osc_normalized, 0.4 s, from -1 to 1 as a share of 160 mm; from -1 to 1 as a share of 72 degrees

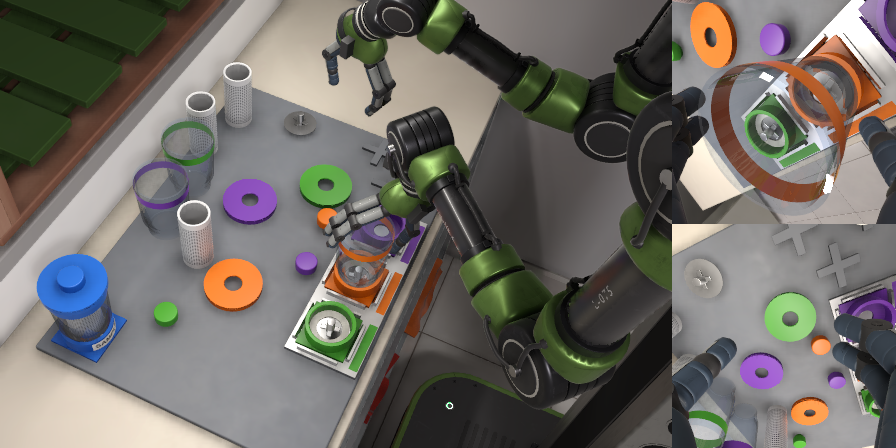R 522 -222 1020, 0 0 -100, -96 29 0, 72, tips 0 -45 145, 12 44 146, -12 44 147. L 399 -2 934, 39 31 -87, -67 -54 -50, 114, tips 0 66 145, 12 -65 147, -12 -65 146. Base. Camera 233 692 1918, 18 -57 -80, -91 -41 9

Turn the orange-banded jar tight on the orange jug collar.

[0.000, 0.000, 0.000, 0.000, 0.000, 0.000, -0.15, 0.000, 0.000, 0.000, 0.000, 0.000, 0.000, 0.000, 0.000, 0.000, 0.000, 0.000, 0.000, 0.000, 0.000, 0.000, -0.51, 0.000, -0.068, 0.000, 0.000, 0.055, 0.000, 0.000, 0.065, 0.000, 0.000, 0.000, 0.000]
